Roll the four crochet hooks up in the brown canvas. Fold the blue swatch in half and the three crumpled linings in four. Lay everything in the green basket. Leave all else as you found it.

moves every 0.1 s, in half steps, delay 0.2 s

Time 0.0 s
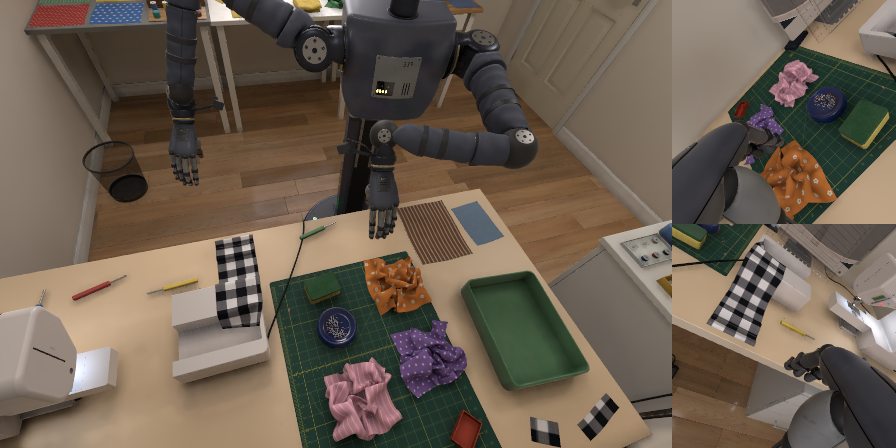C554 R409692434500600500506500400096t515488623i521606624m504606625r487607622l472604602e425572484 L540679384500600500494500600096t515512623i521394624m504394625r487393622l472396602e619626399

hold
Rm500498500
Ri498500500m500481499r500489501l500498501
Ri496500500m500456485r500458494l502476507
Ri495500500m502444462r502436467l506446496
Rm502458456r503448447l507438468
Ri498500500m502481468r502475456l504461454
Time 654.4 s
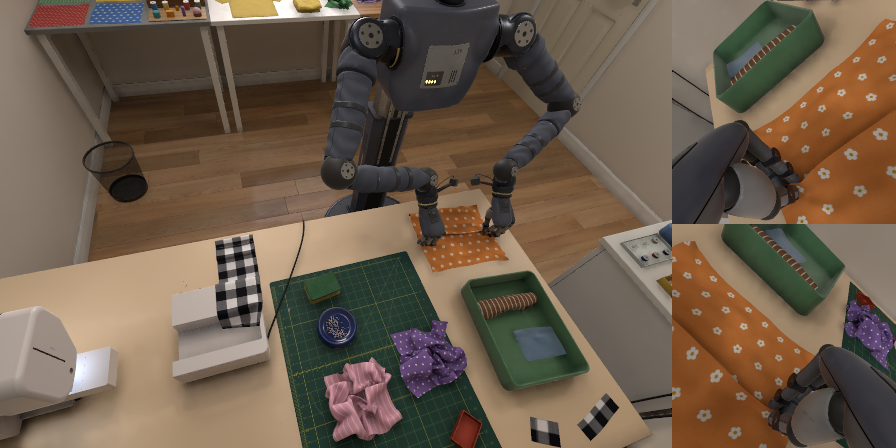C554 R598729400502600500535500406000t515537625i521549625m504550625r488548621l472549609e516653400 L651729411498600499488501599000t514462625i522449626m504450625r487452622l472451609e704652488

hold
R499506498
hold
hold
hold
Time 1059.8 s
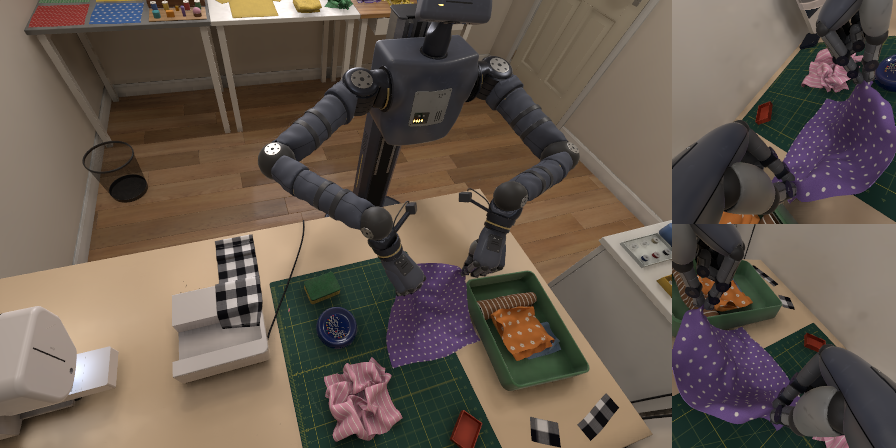C554 R561689341513599508567497426000t514540626i517551625m506545563r490543556l478542551e475650404 L603689353488599497523506597000t513458625i516447626m506455562r490457556l478458551e678654427

R499486528502502499500 L502488530502498504500e519492510
R501488529 L504488529502500504500
R500490527502502499500 L505490527502500504500
R500490527 L503490528504498503500
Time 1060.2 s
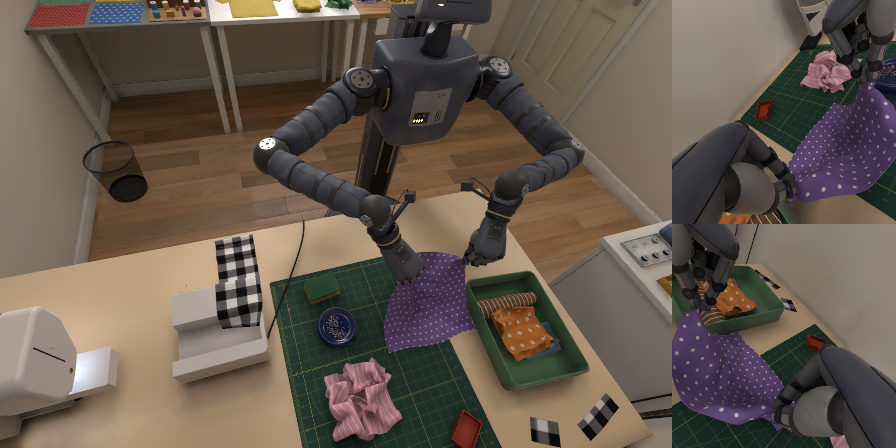C554 R561686347515599509566497425000t514540626i517551625m506545563r490543556l478542551e472649406 L603686359485599498522505597000t513458625i516447626m506455562r490457556l478458551e682653429

R500490527502500499500 L503492528504498503500
R500492525502500499500 L502492526502500504500
R500494522502502499500 L503494523502500504500
R502494521 L504494521502498504500
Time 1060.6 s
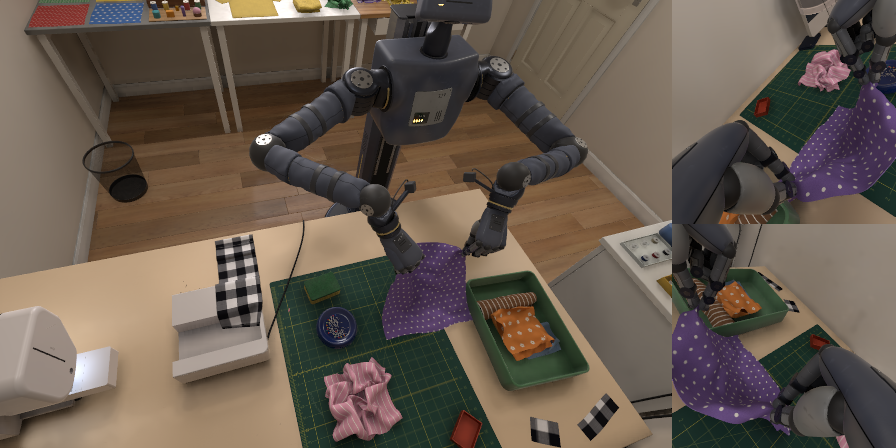C554 R561684353515598510566497425000t514540626i517551625m506545563r490543556l478542551e470648409 L604685365483599499521504598000t513458625i516447626m506455562r490457556l478458551e685653432

R501494520501500497500 L503494519
R500496518 L502496517501500502500
R499498512 L501498511
L500500504
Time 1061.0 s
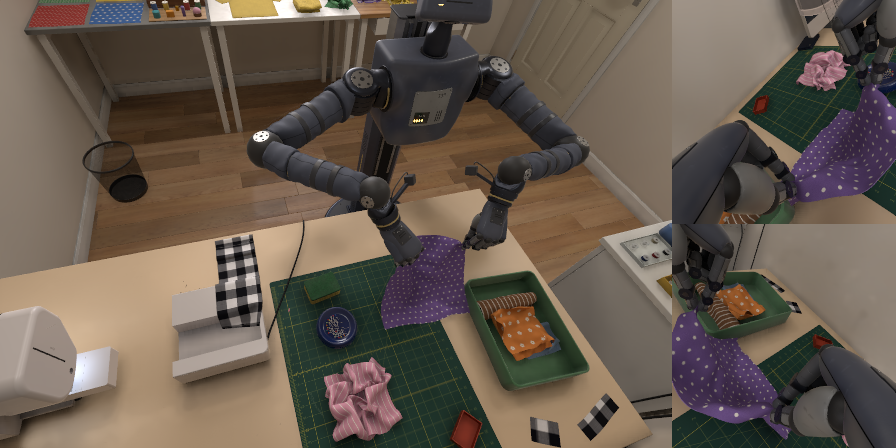C554 R561683357517598510565497424000t514540626i517551625m506545563r490543556l478542551e468647410 L605683369481598500520504598000t513458625i516447626m506455562r490457556l478458551e687654433

hold
hold
R500500500500502500500
R500496500 L500494500
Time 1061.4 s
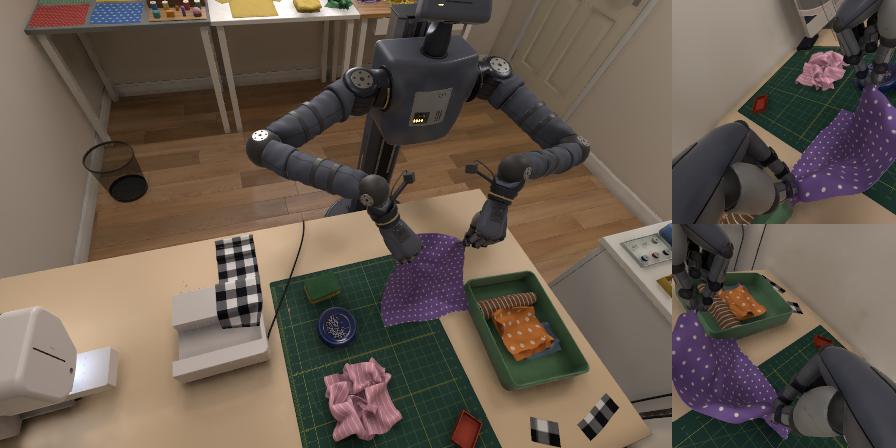C554 R561683358517598510565497424000t514540626i517551625m506545563r490543556l478542551e468647411 L605683369481598500520504598000t513458625i516447626m506455562r490457556l478458551e687654434

R500484500e500482500 L500484500e502482499
R500468500e502466499 L500468500e502466499
R500454500e502458499 L501454502e500458500
R501448502e502456499 L501448502e500454500
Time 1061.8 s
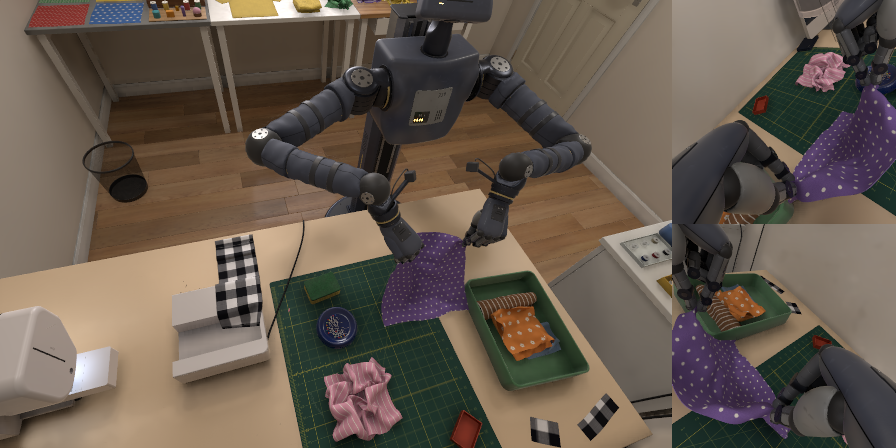C554 R561680357517598510565497424000t514540626i517551625m506545563r490543556l478542551e468644411 L605680369481598500520504598000t513458625i516447626m506455562r490457556l478458551e687650433

R501452502e502454499 L500452500e500454500
R500452500e500454500 L500454500e500452500
R500454500e500454500 L500456500e500454500
R500456500e500454500 L500456500e500456500
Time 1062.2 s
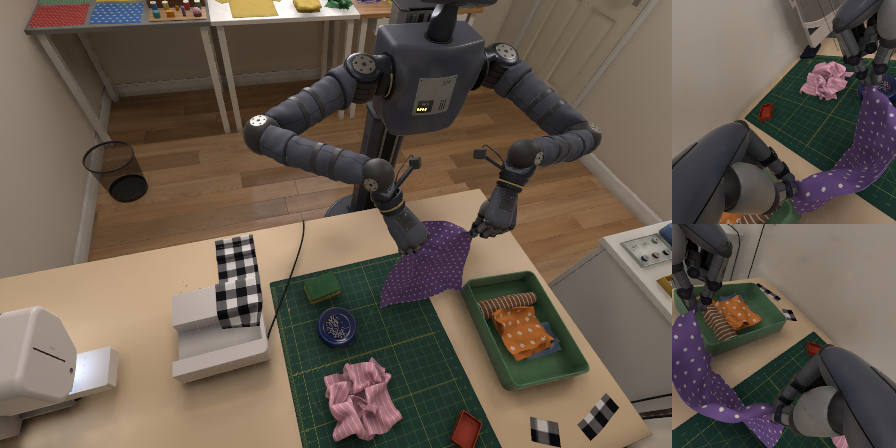C554 R561669358517598510565497424000t514540626i517551625m506545563r490543556l478542551e468634410 L605669369481598500520504598000t513458625i516447626m506455562r490457556l478458551e687640433

R500458500e500456500 L501458502e500458500
R500462500e500458500 L501462502e500460500
R500472500e500464500 L500472500e501466502
Re500480500 Le498482501
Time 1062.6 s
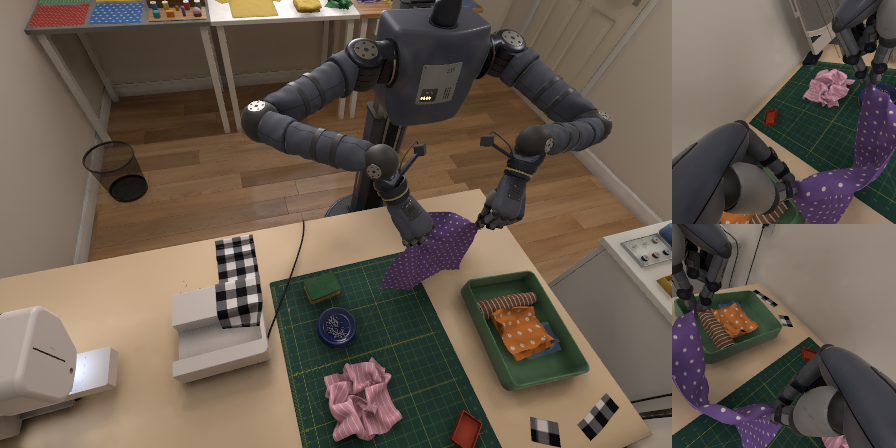C554 R561660358517598510565497424000t514540626i517551625m506545563r490543556l478542551e468624410 L605660369481598500520504598000t513458625i516447626m506455562r490457556l478458551e687631433

L500498500
R500500500
hold
hold
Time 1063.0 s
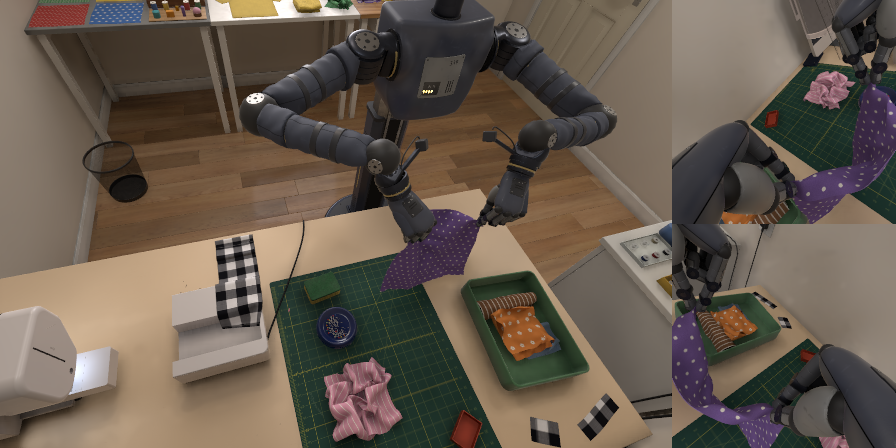C554 R561658358517598510565497424000t514540626i517551625m506545563r490543556l478542551e468622411 L605659369481598500520503598000t513458625i516447626m506455562r490457556l478458551e687629434

hold
hold
hold
hold
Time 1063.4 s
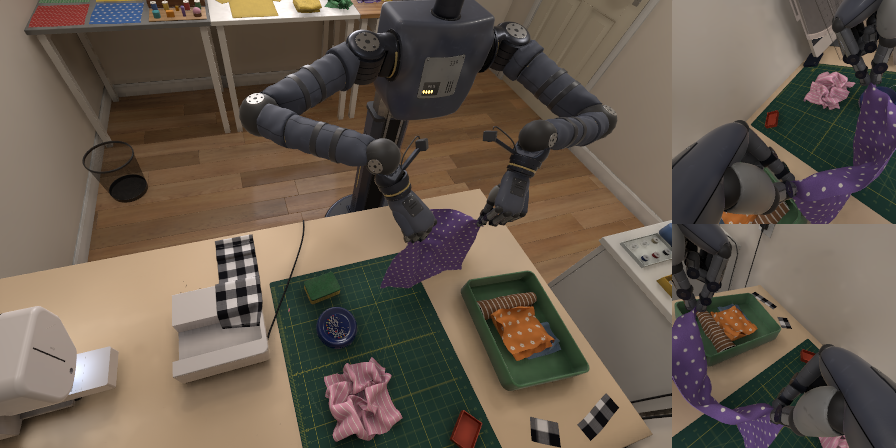C554 R561658358517598510565497424000t514540626i517551625m506545563r490543556l478542551e468622411 L605658369481598500520504598000t513458625i516447626m506455562r490457556l478458551e687629434

hold
hold
hold
hold
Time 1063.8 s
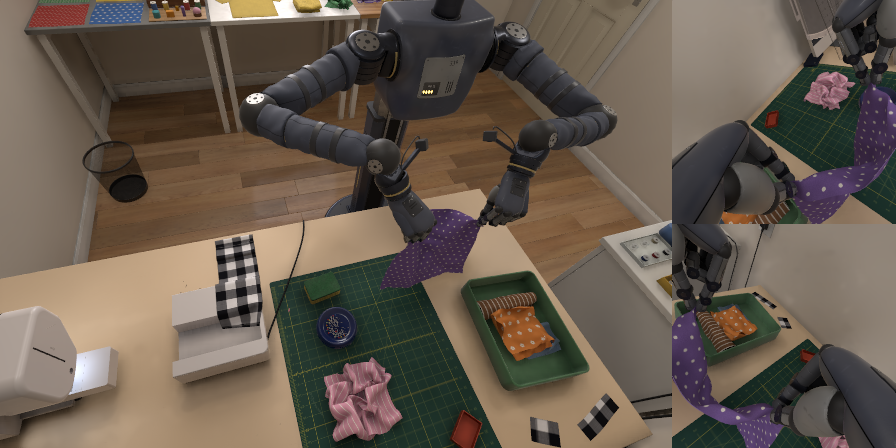C554 R561658358517598510565497424000t514540626i517551625m506545563r490543556l478542551e468622411 L605658369481598500520504598000t513458625i516447626m506455562r490457556l478458551e687629434

hold
R506500503 L508498503
R513500507 L517498507
R518500509 L523500510
